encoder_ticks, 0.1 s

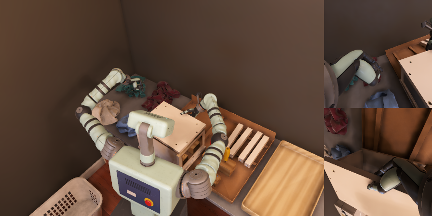R joints 89 20 -47 45 149 -115 129, 553 67 220, -61 78 -11, 14 -3 -99, 11, tips 14 14 104, 18 37 104, 4 37 104. L joints 65 91 -30 92 132 -80 50, 547 344 349, -4 -47 -88, -100 7 1, 0, tips 18 -37 67, 14 -40 104, 5 -37 62. Torso joints 190. Base. Camera -439 -452 1373, 60 40 -69, 48 -87 -9
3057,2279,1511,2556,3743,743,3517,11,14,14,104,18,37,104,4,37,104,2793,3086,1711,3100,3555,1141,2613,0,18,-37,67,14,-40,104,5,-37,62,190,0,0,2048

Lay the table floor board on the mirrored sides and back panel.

3045,2264,1551,2546,3715,718,3528,0,20,66,75,10,3,71,7,14,83,2792,3085,1710,3099,3554,1142,2612,0,18,-37,67,14,-40,104,4,-36,62,191,0,0,2048
